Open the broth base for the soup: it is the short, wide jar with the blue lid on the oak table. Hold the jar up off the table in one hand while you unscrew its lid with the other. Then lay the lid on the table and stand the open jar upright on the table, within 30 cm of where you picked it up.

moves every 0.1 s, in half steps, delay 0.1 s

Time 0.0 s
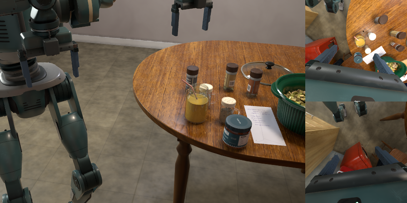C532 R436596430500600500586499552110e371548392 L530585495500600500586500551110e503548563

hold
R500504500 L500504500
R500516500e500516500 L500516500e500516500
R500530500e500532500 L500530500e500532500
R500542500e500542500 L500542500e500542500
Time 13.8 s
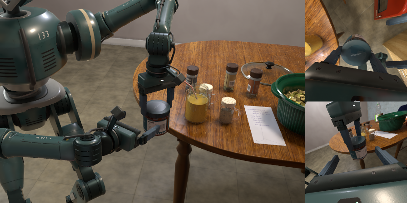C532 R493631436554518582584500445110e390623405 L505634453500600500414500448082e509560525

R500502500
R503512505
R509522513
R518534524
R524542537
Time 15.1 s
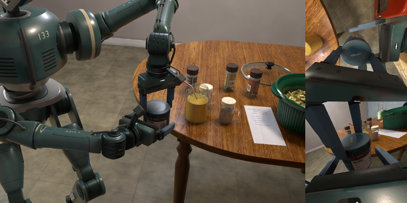C532 R506641454554518583584500445110e402626420 L505634453500600500414500448082e509560525

R500498500500500500460
R500498500500500500460
R500500500500500500460
R499500498500500500460
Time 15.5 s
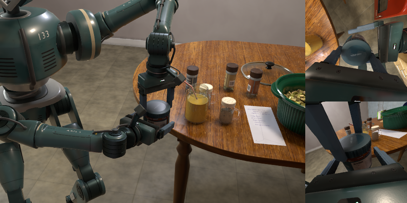C532 R506641455554518582584500445097e403626420 L505634453500600500414500448082e509560525

R499500498500500500460
R500500500500500500460
R500500500502500499490 L500500500500498500500
R500500500502500499490 L500500500500488500500
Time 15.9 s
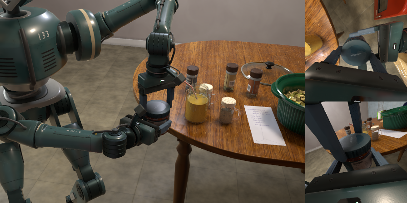C532 R506641455554518582584500445080e403626420 L505634453500600500414500448082e509560525

R500500500500500500490 L500498500500474500500e495488498
L500498500498454501500
L500498500498436501500
L500498500500418500500
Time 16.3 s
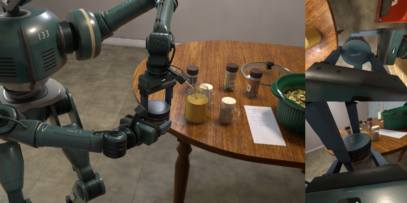C532 R506641455553518583584500446080e403626421 L505634453500600500426500433082e508559525

L500498500500404500500
L500498500500398500500
L500498500500398500500e479472491
L500498500500398500500e485480494
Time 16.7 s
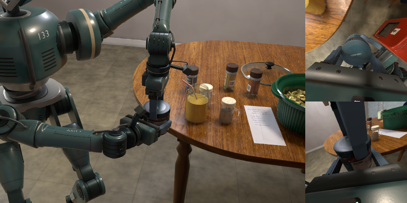C532 R506642455554518583584500446080e403626421 L505634453500600500486500401082e506555524

L500496500500396500500e494492497
L500498500500396500500e500498500
L500498500498398501500e500500500
L500498500498398501500e504504503
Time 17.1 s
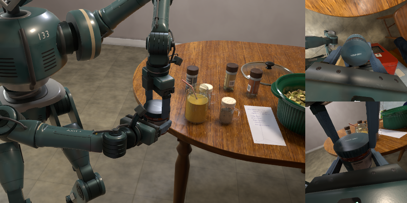C532 R506641455554518583584500445080e403626420 L505634453500600500561500420082e504552523

L500498500498396501500
L500498500498396501500e501502502
L500496500498396501500e504506503
L500498500498398501500e504506503
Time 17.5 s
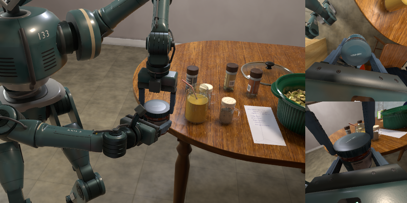C532 R506642455554518582584500446080e403626421 L505634453500600500597500477082e504551523

L499498498498398501500e498500501
L500498500498396501500e498500501
L500496500498396501500e503504505
L500496500498398501500e502502504
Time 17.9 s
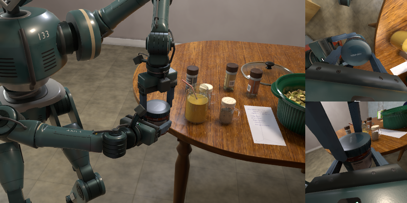C532 R506642455554518582584500446080e403626420 L505634453501600501579499561082e503551523

L500498500498398501500e501502502
L499498498498396501500e499500503
L500498500498396501500e503504505
L500496500498398501500e503502505
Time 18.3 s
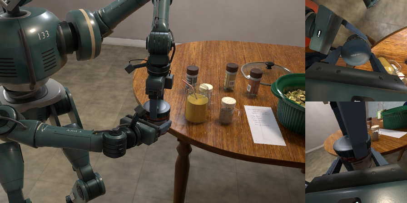C532 R506642455554518582584500445080e403626420 L505634453500600501513499599082e503551523

L500496500498400501500e503504505
L500498500497410499500
L499496498497424499500
L498490501500444500500
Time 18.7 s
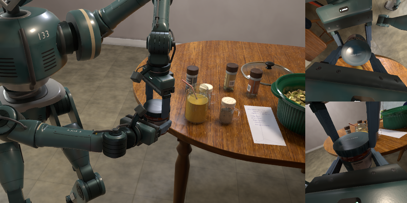C532 R506641455554518582584500446080e403626420 L505633453500600501449499586082e503551523

L500488500500462500500
R500498500 L500492500500480500500
hold
hold
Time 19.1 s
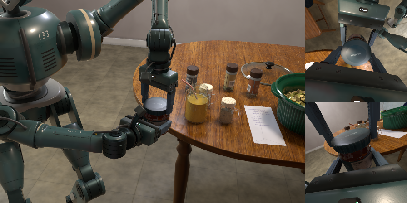C532 R506642455554518583584500446080e403626420 L505631453500600500420500560082e501548522

hold
L500488500e507508508
L501474502e510512515
L511460503500498500500e509512520
